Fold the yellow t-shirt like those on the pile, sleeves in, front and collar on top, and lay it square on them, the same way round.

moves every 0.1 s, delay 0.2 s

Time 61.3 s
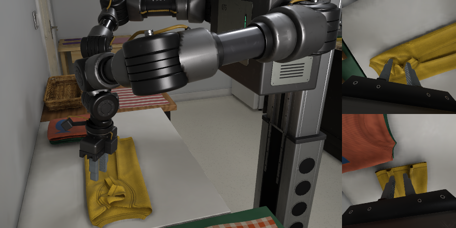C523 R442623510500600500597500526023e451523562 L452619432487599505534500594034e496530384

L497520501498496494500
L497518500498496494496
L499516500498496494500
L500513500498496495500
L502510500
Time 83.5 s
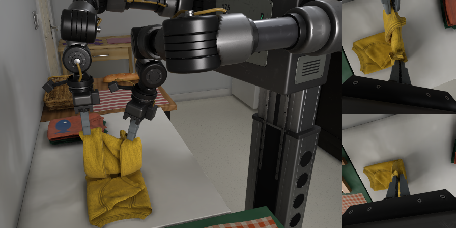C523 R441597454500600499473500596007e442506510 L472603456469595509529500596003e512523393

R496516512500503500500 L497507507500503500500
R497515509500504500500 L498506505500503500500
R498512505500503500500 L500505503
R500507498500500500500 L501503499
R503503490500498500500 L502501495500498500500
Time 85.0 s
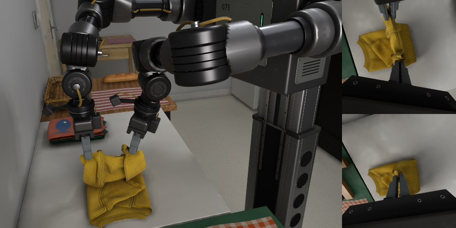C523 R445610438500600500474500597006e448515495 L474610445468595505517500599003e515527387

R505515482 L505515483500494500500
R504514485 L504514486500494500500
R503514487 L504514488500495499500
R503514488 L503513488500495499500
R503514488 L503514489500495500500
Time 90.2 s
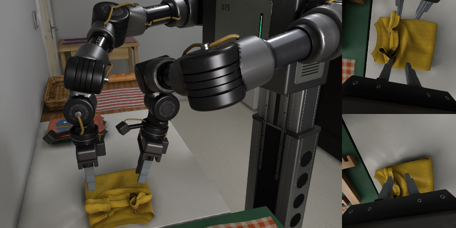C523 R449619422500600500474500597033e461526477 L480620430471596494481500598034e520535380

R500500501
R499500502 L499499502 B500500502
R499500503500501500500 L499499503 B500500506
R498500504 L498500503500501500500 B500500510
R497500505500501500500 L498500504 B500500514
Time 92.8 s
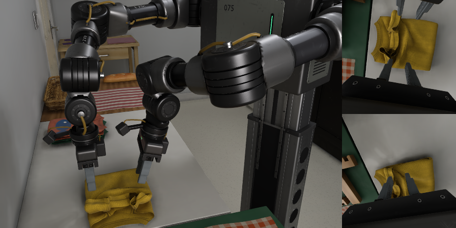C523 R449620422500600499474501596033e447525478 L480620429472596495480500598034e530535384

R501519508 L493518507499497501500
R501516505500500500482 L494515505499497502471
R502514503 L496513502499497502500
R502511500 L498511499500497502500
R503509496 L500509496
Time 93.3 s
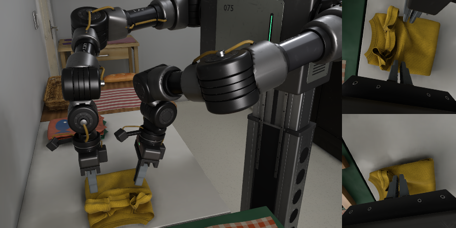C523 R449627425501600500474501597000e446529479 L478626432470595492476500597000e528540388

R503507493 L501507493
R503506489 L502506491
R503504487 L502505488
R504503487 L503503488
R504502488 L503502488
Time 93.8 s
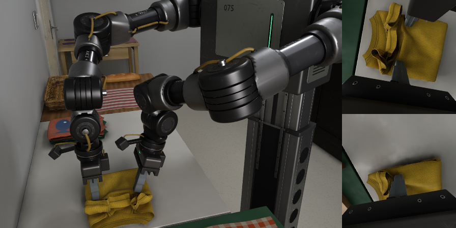C523 R451631423500600500474500597000e448533476 L478631430469595492474500597000e530544387

R504501489 L503501489
R503501489500500501500 L503501489
R503501489 L503501489
R504501488 L504501488e504496493
R504500488 L504501488
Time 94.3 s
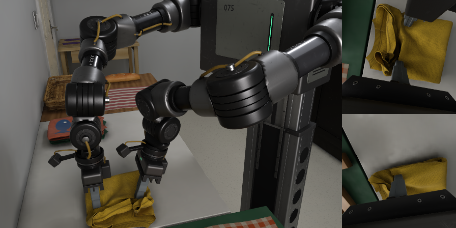C523 R452632416500600500474500597000e454534470 L479632424469595492474500597000e533544382

R503500489 L503500489
R501500494 L502500493
R501500498
hold
hold
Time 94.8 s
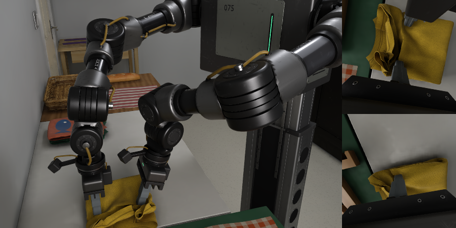C523 R454633411500600500474500596000e459535465 L481632418469595492474500597000e536543378

hold
hold
L500500500499500500500
R500501500498500499500 L500501501497500500500
R499502500496500498500 L500501501495500499500
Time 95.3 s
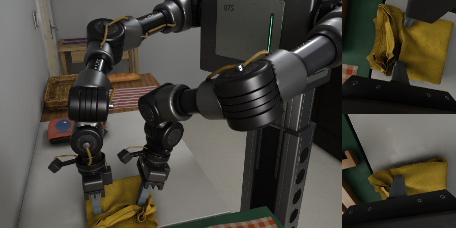C523 R454633411500600500474500596000e459535465 L481632418469595492474500597000e536543378

R499503501494500498500 L501502501494500498500
R500503501494500498500 L500502501495500499500
L500501500497500499500
hold
L501500499
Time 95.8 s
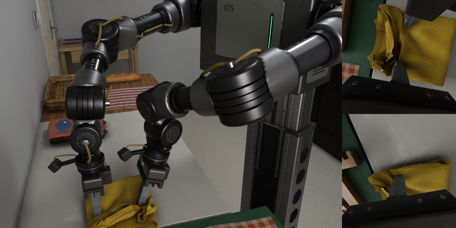C523 R454634411502600493474508596000e454536470 L481633418470594484474508596000e533543383

hold
hold
hold
R500501500 L500501500
R500502499 L500502499
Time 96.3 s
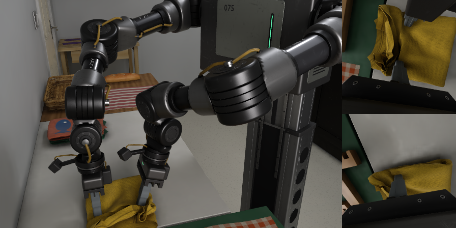C523 R454634411503600492474508596000e454536471 L481633418471594484474509596000e532543383

R500503499 L499503499
R500503500
hold
L500501500
R500502500 L500502500
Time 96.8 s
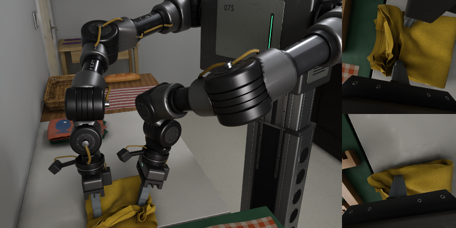C523 R454635411503600492474508596000e454537471 L480634418471594484474509596000e532543384

hold
hold
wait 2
R500501497 L500501498
R501501495500500500510 L500501496500500500510
R502501494 L501501495500500500509
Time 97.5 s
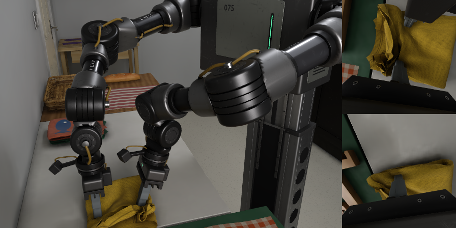C523 R454635411503600492474508596000e454537471 L480634418471594484474509596000e532543384

R502501494500500500519 L501501494500500500517
R501501495 L501501495
R501501496500500500510 L501501495500500500517
R501501494 L501500495
R501502494500500500510 L501500495500500500509
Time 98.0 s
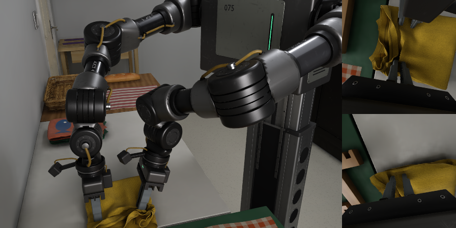C523 R455635408503600492474508596019e456537468 L481634416471594484474509596015e533543382

R502501494 L501501495
R501501495500500500510 L501501495500500500509
R501501494499500500500 L501501494
R501502494499500500510 L501501495500500500509
R502501494 L501501495
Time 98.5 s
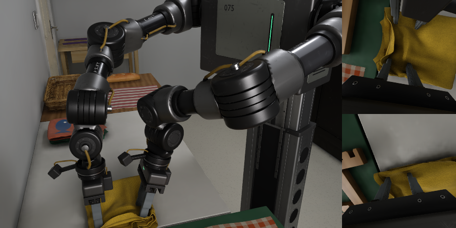C523 R455635405503600492474508596047e459538465 L482634413470594483474509596042e535543380

R502501494500500500509 L501501495500500500508
R502501493 L501501494
R501502494500500500510 L501501494499500500509
R501502494 L501501494
R502502495499500500510 L501501495500500499509
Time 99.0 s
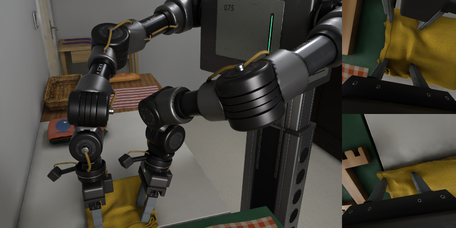C523 R456634402502600492474508596066e462538463 L482634411470594484474508596059e536543378

R501501494 L501501495
R501502494500500500509 L501502495500500500509
hold
R501502498 L500501498
R500502499499500499500
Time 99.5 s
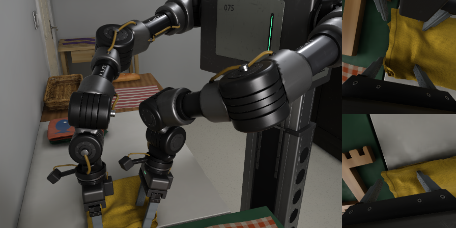C523 R457634400502600492474508596094e466539460 L483634408470594484474508596085e538543376

R500502499
hold
hold
hold
hold
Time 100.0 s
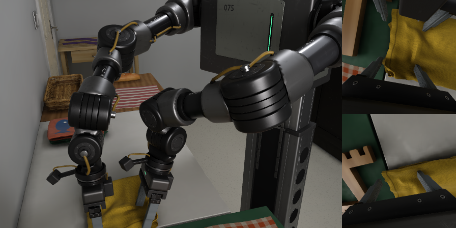C523 R457634400503600493474508596095e467539459 L483634408470594484474508596086e538543375

hold
R500502500 L500501501
R499502502 L499502502
R498502503499501500500 L498502503
R497502505499502500500 L497501503499502500500
R496502507499503500500 L496501504499504500500
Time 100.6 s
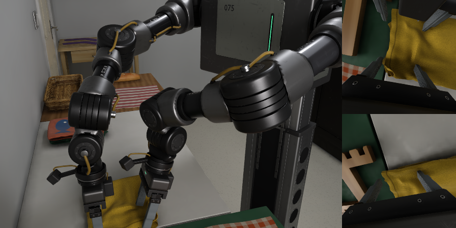C523 R457634400502600493474508596094e466539460 L483634408470594484474508596085e538543376

R494502508499506499500 L496502503499506499500
R493503510499508499500 L495501503500507499500
R492503511500509500500 L494501503500509500500
R491503512500510500500 L493501502499510500500
R492503513499511499500 L493500502499511500500
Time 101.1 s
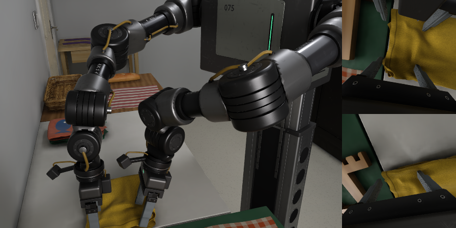C523 R455634403502600492482509598094e461539464 L481634410470594486482509598085e537542376

R491503514499512499500 L492500502500512500500
R490503515500512500500 L492501501500513500500
R491503514500513500500 L492500501500513500500
R492503514499514500500 L492500501500513500500
R491503515499514500500 L491500501500514500500
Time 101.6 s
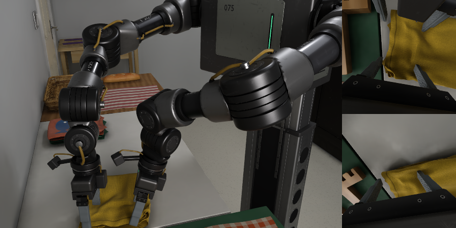C523 R450634410500600492502508600094e454539471 L478633411467594493502509600085e538541375

R491503516499514500500 L490499501500514500500
R492503515499515500500 L490499500499514500500
R493503515500515500500 L490499500499515500500
R494503514500515499500 L490499499500515500500
R495503513499514500500 L491499498500514500500
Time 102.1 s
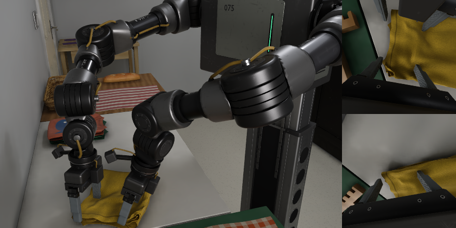C523 R446634417498600492528509596094e448540479 L473633412467594501527509596086e538540375

R496503512499514500500 L491500498500514500500
R497503511500514500500 L492500498500514500500
R497503510500514500500 L492500498500513500500
R498502509500513500500 L492501498500512500500
R499502509499512500500 L492501499500512500500
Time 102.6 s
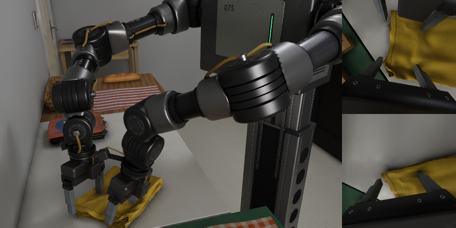C523 R444634424497600493552508585094e445542485 L468633411469594510552509585086e537538376

R500503508499511501500 L492501499500511500500
R500503508500511501500 L493501499500510500500
R500502507500510500500 L494502499500509500500
R500502506500508500500 L495501499500508501500
R500502505500507500500 L495501500500507501500
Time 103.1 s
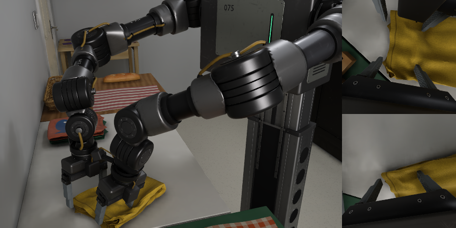C523 R443634428495600493569508572094e443544488 L464633410472594516569508572086e534537378

R500502504499505500500 L496500500500505500500
hold
R500502501500501501500
hold
L500501499
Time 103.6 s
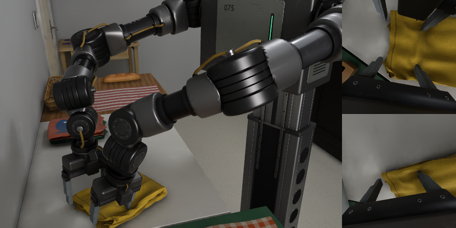C523 R443634430495600493576508564094e442545491 L462633410473594520576508564086e533537380

B498500497
B491500487
B479501472
L500499504 B468501456
R501501507 B460502445
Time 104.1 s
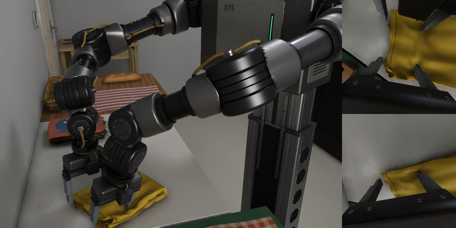C523 R443634432495600494577508563094e443544493 L462634412474594520577508563085e533537382

B453503435
L500500503 B448503429
B447503429
R501502500 B449503431
B454503436
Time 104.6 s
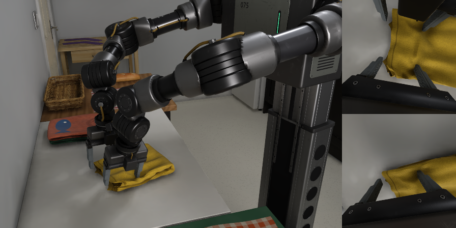C523 R451634476494600495589508545094e464545535 L465633453479594525589508545085e528537408

B460502446
R499503499 B469501459
R499503497 L499502497 B480501474
B492500489
R498503496 L498502496
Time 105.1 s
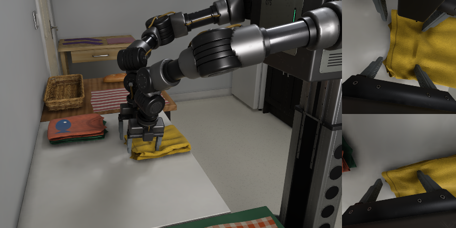C523 R469634518492600497597508525094e494545572 L478633492484594529596509525085e529537434

R498503497
hold
hold
hold
L499501500
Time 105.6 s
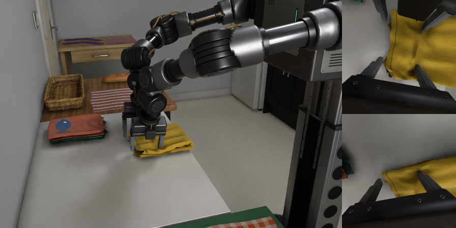C523 R471634520493600497597507523095e497545574 L479633494485594530597508524086e529537436

hold
hold
hold
R500500500500500500500 L500500500
R501500500 L501500500
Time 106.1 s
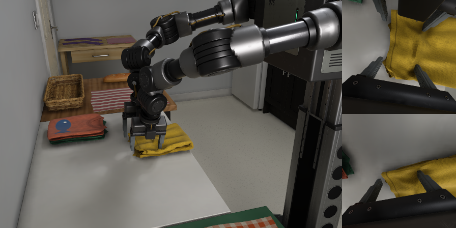C523 R471634520493600497597508523095e497545574 L479633494485594530597508523086e529537436

R504501501 L503501501
R507501502 L505501501
R508501502 L506501502
R508501502e499496504 L506501502
R508501503e498493503 L506501502
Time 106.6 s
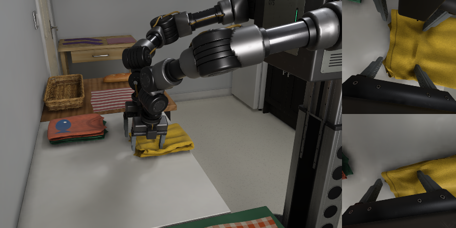C523 R473634520493600497597507523094e497545575 L481633494485594530597508524085e529537435

R508501503e499495504 L506500501
R508501503 L506500501
R507501502 L505501502
hold
hold
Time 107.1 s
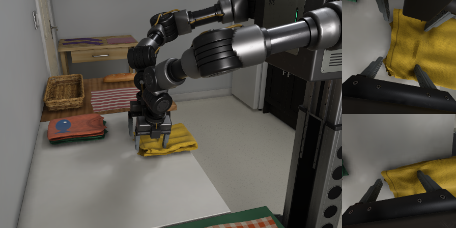C523 R477634522493600497597507523094e497543578 L484633495485594530597508524085e530537433

hold
R500494500500500500497 L500493499
R500486500500500500495e497488501 L500486499
R500483500e497486502 L500483499
R501484499500499502500e498488503 L502484498
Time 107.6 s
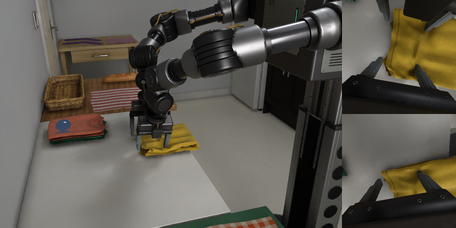C523 R478633522493600497597507523095e497542578 L484632495485594530597508523085e530537433

R501485498498499505500e499491509 L502485495498499504500
R501485497496499509497e499492512 L503487493496499509500
R503486495495499511500e500496512 L504487491495499511500
R505487493495499511500e500496509 L505488488495498511500
R506488491495499511500e500497505 L507489486495498511500
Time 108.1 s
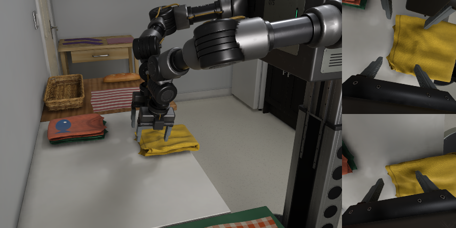C523 R478625521486599494596515524086e496536581 L485624493479594527596515524086e530530429

R505490489496498510500e500499500 L507491485496499510500
R504494493497499506500 L504495490497500506500
R501498497 L501498496
R500500500 L500500500
L500500501500500500500
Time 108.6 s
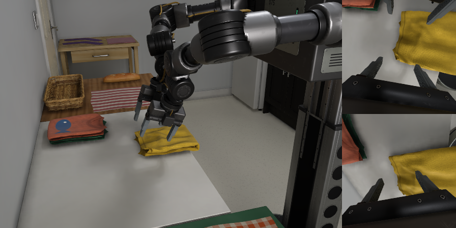C523 R480619517469594486591534524086e496535584 L488619487462590519591534524086e531526422

hold
B499500500
B491500498
B477500494
R502498501500500501500 B462500489
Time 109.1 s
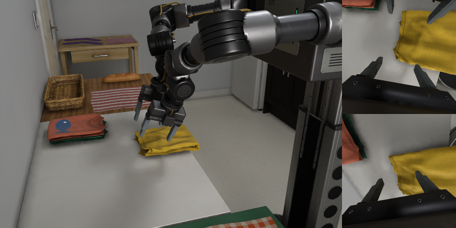C523 R480619517469594486591534524086e496535584 L488619487461590519591534524086e531526422

B451501486
R507496502 B445501484
B444501485
B451501488
B461500490
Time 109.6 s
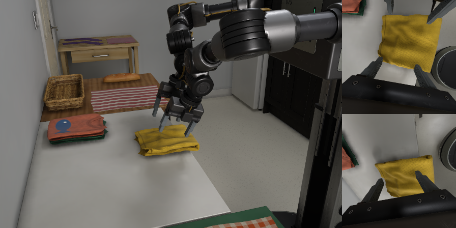C523 R500619527468594487592534520086e518535594 L507619497462590520592534520086e548526430

B476500495
hold
hold
hold
hold
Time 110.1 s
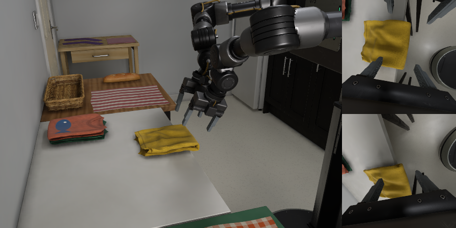C523 R518619535467594488592535517086e537535601 L524619504462590521592534518086e562526437

hold
hold
hold
hold
R502502501498498505497 L504502499497498505497
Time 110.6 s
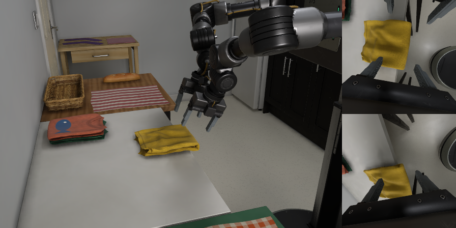C523 R518619535467594488592534518086e537535601 L523619504463590521592534518086e562526437

R506503502496497511500 L510503499495497511500
R508503502494497513500 L513503499494496513500
R506504501494496514496 L511504499494496513497
R504506501494496514500 L508507499494496513500
R503507500494496513500 L505508498494496513500
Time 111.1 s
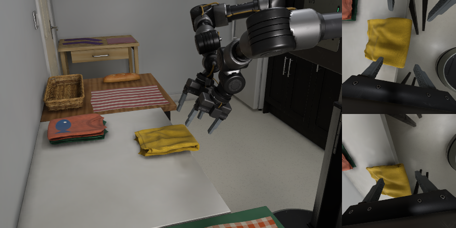C523 R519620535457588483587546519083e538539605 L526620504451586515587546519083e561527440

R502508500494496513500 L504508498493496514500
R502508500494496513496e516519530 L503507499494496513495e500517535
R502506501495497511500e516518528 L502506500495496511500
R501505500495498510500e514517521 L501506500495497510500
R500505499496498509500e511515512 L500507499496497509500
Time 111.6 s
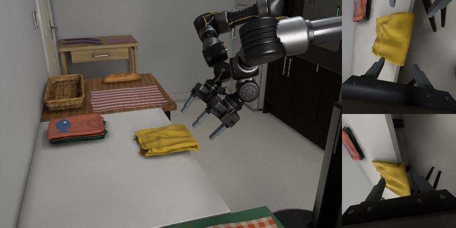C523 R521624535439573471572567519075e545550617 L529624503431573502572567518075e560535453

R497507499497498509500e506514500 L499509499497498508500
R495510498497499508500e505517494 L497511499497499507500
R494512497497499508500e507523492 L495513499498500507500e506521504
R493512497498500508500e510526493 L493513498498500507500e506523498
R492510496e509521495 L493511498e505514496
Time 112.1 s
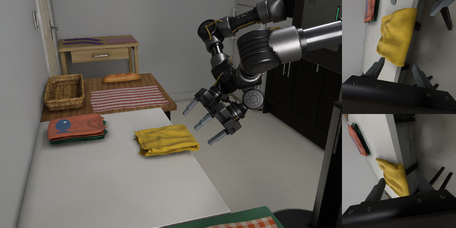C523 R520628535429561465560578516075e550558622 L529628503421561495560579516075e562544464

R492507496e507512498 L493508498499500502500e501504498
R492506496 L492507498500500501500e499497497
R493507497 L492507499e499496497
R492505496 L491505498e498495498
R491505497 L491504498e498495498
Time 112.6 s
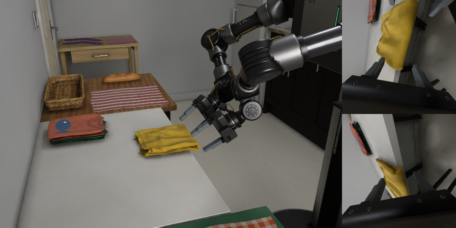C523 R516633534425556464555582515075e553567619 L525634502417555494554583515075e563550463

R490503496 L491503499e498495498
R491502497 L491502498e499495498
R494500498 L494500499e499497498
hold
hold
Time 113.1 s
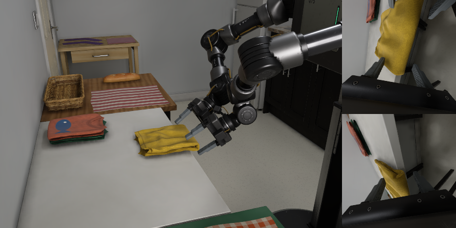C523 R511636532425556464554583515075e553567618 L520636501417555494554583515075e563548462

R501500500
R501501500500500500497 L500501500500500500497
R502503499500499501500 L501503500
R502505499 L502506500500500500492e501505498
R502507500499500501492 L502507500e502507496
